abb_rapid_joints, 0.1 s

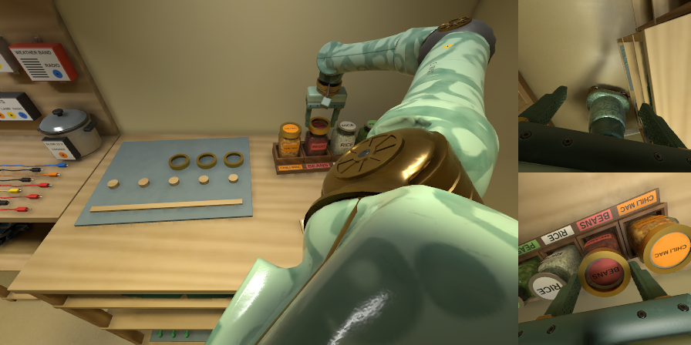R joints 48 104 -69 74 124 -76 -127, 248 -740 164, 4 -11 -99, 88 48 -2, 73. L joints 62 -23 21 65 40 -163 65, 570 149 186, -3 0 -100, 0 -100 0, 110. Torso joints 401. Base. Head -59 45. Camera 87 -71 581, 36 -61 -70, -86 -51 0
T_ROB_R: MoveAbsJ [47.8,103.8,-69.2,73.7,123.9,-76.1,-126.6], vmax, fine, tool0;
T_ROB_R: g_MoveTo 72.8;
T_ROB_L: MoveAbsJ [62.0,-23.4,20.6,64.9,39.6,-163.3,65.5], vmax, fine, tool0;
T_ROB_L: g_MoveTo 110.0;
Set_torso [401.3];
Set_base [0.0,0.0,0.0];
Set_head [-59.3,44.7];

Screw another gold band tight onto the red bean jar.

T_ROB_R: MoveAbsJ [47.8,102.2,-68.7,71.1,124.5,-77.4,-127.4], vmax, fine, tool0;
T_ROB_R: g_MoveTo 67.0;
T_ROB_L: MoveAbsJ [62.1,-23.3,20.4,64.5,39.6,-163.0,65.5], vmax, fine, tool0;
Set_base [-0.2,-0.1,0.0];
